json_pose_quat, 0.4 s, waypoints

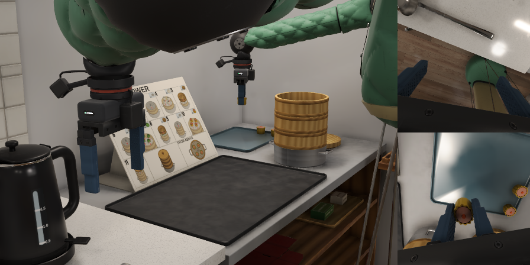R 729 -714 164, 1 0 -100, 27 -96 1, 26. L 480 406 265, 0 0 -100, 0 -100 0, 110. Base. Camera 2 1055 529, 44 -86 -25, -89 -45 -1
{"right": {"position": [0.729, -0.714, 0.164], "rotation": [0.003, 0.991, 0.137, 0.003], "gripper": 0.026}, "left": {"position": [0.480, 0.406, 0.265], "rotation": [0.000, -1.000, 0.000, 0.001], "gripper": 0.110}, "base": [0.000, 0.000, 0.000]}

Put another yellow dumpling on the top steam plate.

{"right": {"position": [0.603, -0.676, 0.234], "rotation": [-0.002, 0.991, 0.137, 0.000], "gripper": 0.024}, "left": {"position": [0.481, 0.406, 0.265]}}
